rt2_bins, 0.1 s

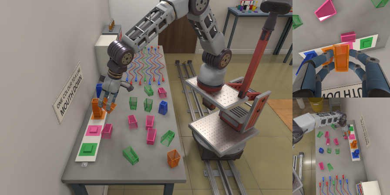R 986 21 154, 29 -15 -95, 65 76 8, 34, tips 18 -24 147, 18 26 147, -18 23 147, -18 -22 147. Base. Camera 1152 667 680, -39 -69 -61, -87 50 0

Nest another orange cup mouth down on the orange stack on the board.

0 130 118 132 116 115 131 217 128 128 128 128 128 128 128 128 128 128 128 128 128 128 128
